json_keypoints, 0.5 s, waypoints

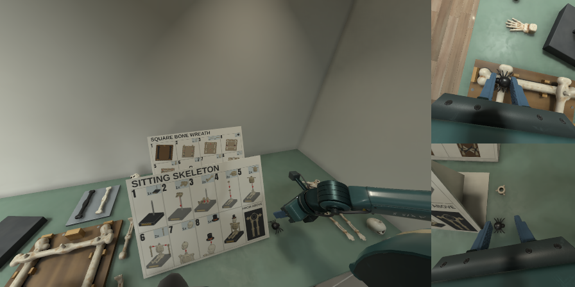R 348 -332 82, 42 11 -90, 30 -95 2, 48. L 272 485 66, 0 44 -90, 100 -1 0, 30. Base. Camera 115 -22 571, 81 -21 -55, -25 -97 0
{"right": {"points": [297.9, -345.3, 190.4, 337.6, -298.9, 81.6, 358.0, -364.1, 82.7]}, "left": {"points": [272.1, 431.9, 173.5, 297.6, 484.8, 65.8, 247.4, 485.0, 65.8]}, "base": [0.0, 0.0, 0.000]}

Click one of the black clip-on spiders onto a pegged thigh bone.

{"right": {"points": [298.0, -345.1, 190.4, 337.8, -298.7, 81.6, 358.1, -363.9, 82.7]}, "left": {"points": [272.2, 435.1, 156.1, 282.5, 487.9, 48.4, 262.5, 488.0, 48.4]}, "base": [0.0, 0.1, 0.000]}
